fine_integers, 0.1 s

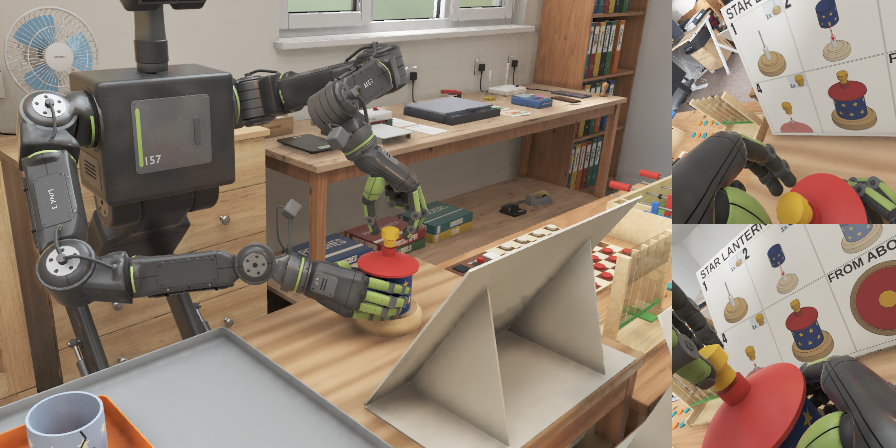R 561 158 872, 0 95 -32, 100 0 1, 77, tips 16 2 125, 21 94 126, 4 94 125, -12 92 121, -27 92 108. L 562 166 970, 0 0 -100, -70 -72 1, 37, tips 15 -21 124, 24 -73 126, 7 -73 126, -10 -40 66, -21 -39 59. Base. Camera 1316 -549 1373, -73 58 -36, 61 79 3
56085,15773,87151,-14429,-14549,-10397,7689,1555,205,12481,2130,9355,12576,408,9433,12521,-1187,9246,12120,-2690,9153,10836,56183,16611,97030,29042,-11822,-33,3692,1495,-2105,12430,2413,-7270,12570,653,-7323,12573,-979,-3998,6602,-2144,-3906,5949,0,0,0

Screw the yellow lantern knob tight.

56110,15724,86821,-14499,-14559,-10335,6224,1216,3226,12269,2045,7715,12619,385,8632,12509,-1162,8787,12144,-2645,9169,10856,56095,16454,96799,31031,-4443,-330,3692,1541,-2136,12428,2414,-7264,12571,653,-7393,12569,-981,-3998,6630,-2082,-3874,5964,-18,9,-1
